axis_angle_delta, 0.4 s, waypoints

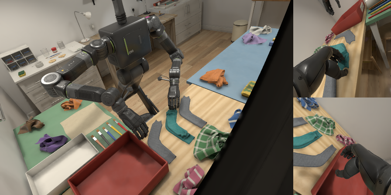R 460 -361 972, 0 0 -100, 98 17 0, 55, tips 15 12 124, 21 82 125, 4 82 125, -12 83 121, -28 85 110. L 367 -26 822, 15 -22 -96, -54 80 -27, 35, tips 15 -22 124, 21 -72 125, 4 -72 125, -12 -73 122, -28 -75 109. Base. Camera 944 -614 1619, -63 44 -64, 67 72 -17

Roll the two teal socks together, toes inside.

right position: 0.0 0.0 0.0; gripper: 5.5; thumb: 0.0 0.0 0.0; index: 0.0 0.0 0.0; middle: 0.0 0.0 0.0; ring: 0.0 0.0 0.0; little: 0.0 0.0 0.0
left position: 0.0 -0.1 -0.4; rotation: 0.84 0.54 0.00 4.3; gripper: 3.7; thumb: 0.1 0.2 0.0; index: 0.0 0.0 0.0; middle: 0.0 0.1 0.0; ring: 0.0 0.0 0.0; little: 0.0 0.0 0.0
base: 0.0 0.0 0.0
